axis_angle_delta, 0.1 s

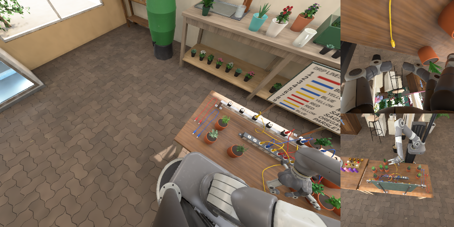R 270 -337 120, -40 -31 -86, 36 -92 17, 24, tips 0 -25 158, 30 124 157, 0 23 161, -30 124 157. Base. Head 35 61. Camera -6 194 858, 40 28 -87, 57 -82 0

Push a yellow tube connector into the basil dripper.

position: -1.0 -1.1 -3.3; rotation: -0.29 0.50 0.82 6.1; gripper: 2.4; thumb: 0.0 0.0 0.0; index: 0.0 -0.1 0.1; middle: 0.0 0.1 0.0; ring: 0.0 0.0 0.0
base: 0.0 0.0 0.0
